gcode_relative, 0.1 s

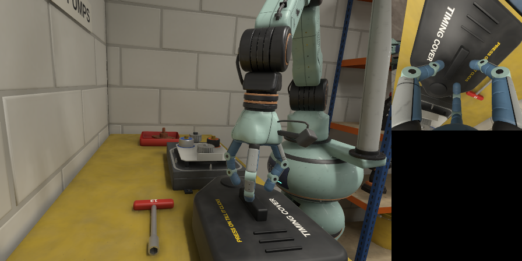R 360 376 973, -1 0 -100, 100 1 -1, 56, tips 0 -36 147, 32 18 147, -31 18 146. Base. Camera 547 748 1161, -18 -96 -21, -98 17 5

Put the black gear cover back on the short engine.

G91 G1 X0.0 Y0.2 Z-9.3 A0.1 B-0.2 C0.0 S56.2
